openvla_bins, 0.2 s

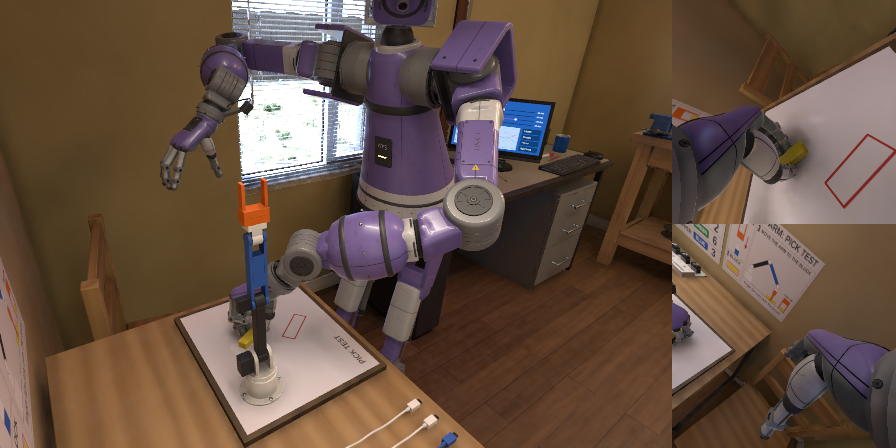R -319 -103 945, -4 90 44, -67 30 -68, 96, tips 15 -12 123, 21 106 124, 4 106 125, -13 107 122. L -168 213 823, -14 96 25, 89 23 -38, 18, tips 15 -29 125, 24 -62 125, 6 -61 126, -10 -40 67. Base. Camera 574, 4 -90 -44

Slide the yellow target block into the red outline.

128 128 128 128 128 128 255 128 128 128 128 128 128 128 128 128 128 128 128 128 127 128 128 128 128 47 128 128 128 128 130 128 128 128 128 128 128 128 128 128 128
